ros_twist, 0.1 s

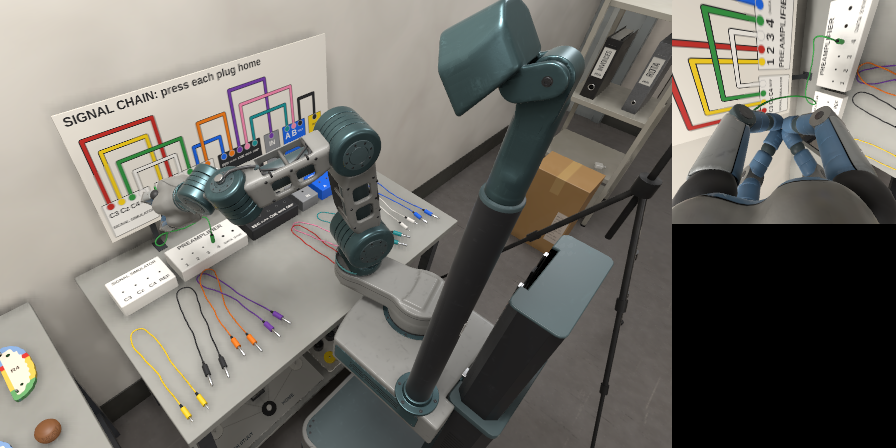R 578 307 307, 75 0 -66, -48 69 -55, 3, tips 0 -14 154, 9 0 152, 0 8 152, -13 0 154. Base. Camera -167 577 965, 47 -54 -70, -72 -69 6

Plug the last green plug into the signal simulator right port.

twist: {linear: {x: 0.200, y: 0.174, z: -0.021}, angular: {x: 0.17, y: -0.63, z: -0.19}}
gripper: {position: 0.000}
thumb: {thumb_x: 0.000, thumb_y: 0.000, thumb_z: 0.000}
index: {index_x: 0.000, index_y: 0.000, index_z: 0.000}
middle: {middle_x: 0.000, middle_y: 0.000, middle_z: 0.000}
ring: {ring_x: 0.000, ring_y: 0.000, ring_z: 0.000}
cmd_vel: {linear: {x: 0.000, y: 0.000}, angular: {z: 0.00}}
